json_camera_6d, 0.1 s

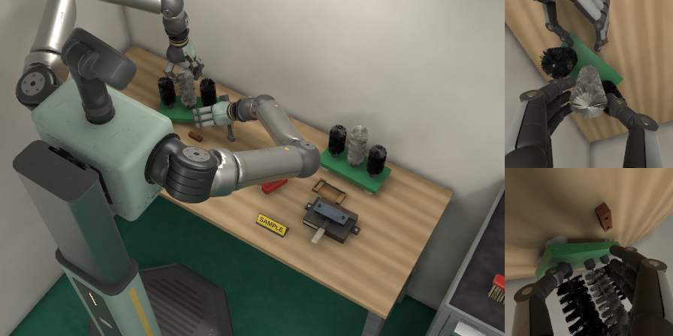R -155 -176 2138, -65 2 76, -73 25 -63, 63, tips 0 -41 145, 23 39 147, 0 40 147, -23 40 146. L -221 -303 2073, 3 58 82, -87 42 -27, 47, tips 0 33 145, 23 -29 147, 0 -33 147, -23 -30 147. Base. Camera 1696, -3 -58 -81
{"right": {"position": [-0.155, -0.176, 2.138], "rotation": [0.206, 0.967, 0.147, -0.734, 0.252, -0.630], "gripper": 0.063, "thumb": [0.000, -0.041, 0.145], "index": [0.023, 0.039, 0.147], "middle": [0.000, 0.040, 0.147], "ring": [-0.023, 0.040, 0.146]}, "left": {"position": [-0.221, -0.303, 2.073], "rotation": [0.492, 0.702, -0.514, -0.870, 0.416, -0.265], "gripper": 0.047, "thumb": [0.000, 0.033, 0.145], "index": [0.023, -0.029, 0.147], "middle": [0.000, -0.033, 0.147], "ring": [-0.023, -0.030, 0.147]}, "base": [0.000, 0.000, 0.000]}

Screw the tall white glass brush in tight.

{"right": {"position": [-0.154, -0.170, 2.142], "rotation": [0.200, 0.971, 0.128, -0.734, 0.235, -0.638], "gripper": 0.071, "thumb": [0.000, -0.049, 0.145], "index": [0.023, 0.039, 0.146], "middle": [0.000, 0.040, 0.146], "ring": [-0.023, 0.040, 0.146]}, "left": {"position": [-0.221, -0.303, 2.074], "rotation": [0.250, 0.785, -0.567, -0.968, 0.220, -0.123], "gripper": 0.033, "thumb": [0.000, 0.026, 0.143], "index": [0.023, -0.028, 0.146], "middle": [0.000, -0.029, 0.146], "ring": [-0.023, -0.029, 0.146]}, "base": [0.000, 0.000, 0.000]}
